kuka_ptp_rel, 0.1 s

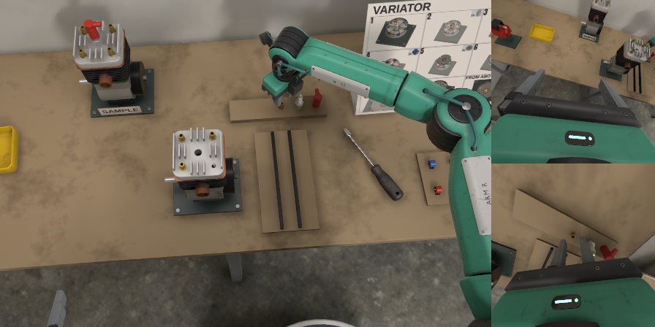R joints 90 35 -99 61 -85 82 18, 752 -316 65, 0 1 -100, 15 -99 -1, 26. L joints 50 58 -6 124 -105 95 20, 546 351 363, 72 -29 -64, -38 -93 -1, 110. Torso joints 557. Base. Camera 305 87 1113, 31 -20 -93, -55 -83 -1

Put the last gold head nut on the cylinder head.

R: PTP_REL {A1 -0.44, A2 -0.15, A3 -0.04, A4 -0.37, A5 -0.13, A6 -0.42, A7 -0.47}
